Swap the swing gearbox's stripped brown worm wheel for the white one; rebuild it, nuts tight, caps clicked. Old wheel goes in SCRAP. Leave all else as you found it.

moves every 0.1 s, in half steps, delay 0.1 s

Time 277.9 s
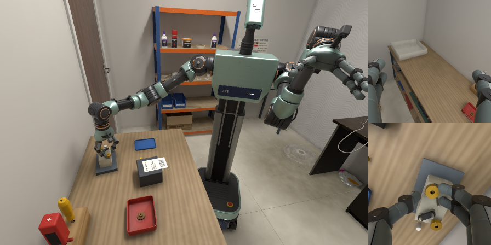C531 R410653430499600501428500430026t500478646i512521646m488521647e457601494 L583528356459531414409488540126t500575645i512426647m488426647e605588423

hold
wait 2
Rt500514499i500485499m500485499
hold
hold
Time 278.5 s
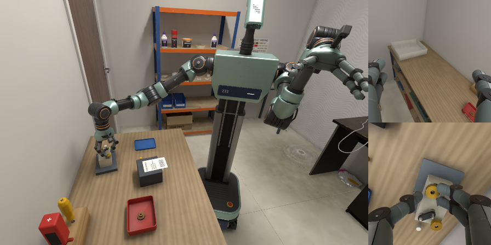C531 R410653430499600501428500430007t500488645i512512646m488512646e457601494 L583528356459531414409488540126t500575645i512426647m488426647e605588423

hold
Ri500498500
Rt500501500
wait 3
R502506501498550499500
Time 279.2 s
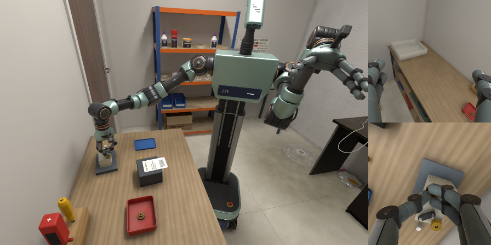C531 R410653430499600501428500430000t500493645i512506645m488507646e457601494 L583528356459531414409488540126t500575645i512426647m488426647e605588423

R502514501496598499500
R503510499496620499500
R504508499498622499500i500502501
R503508499501624498500i500503501
